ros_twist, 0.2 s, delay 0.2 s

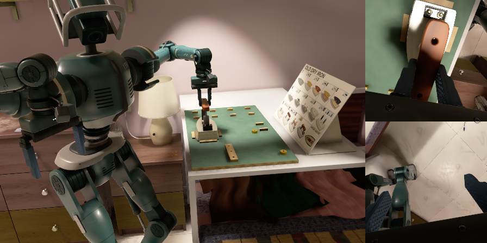R 307 -370 275, 0 0 -100, 0 -100 0, 110. L 241 400 159, 1 -1 -100, -80 -59 0, 29. Base. Camera 901 -714 603, -53 76 -38, 83 55 -6

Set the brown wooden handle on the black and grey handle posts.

right_twist: {linear: {x: 0.000, y: 0.000, z: 0.000}, angular: {x: 0.00, y: 0.00, z: 0.00}}
right_gripper: {position: 0.110}
left_twist: {linear: {x: 0.001, y: -0.001, z: -0.052}, angular: {x: 0.00, y: 0.00, z: 0.00}}
left_gripper: {position: 0.021}
cmd_vel: {linear: {x: 0.000, y: 0.000}, angular: {z: 0.00}}
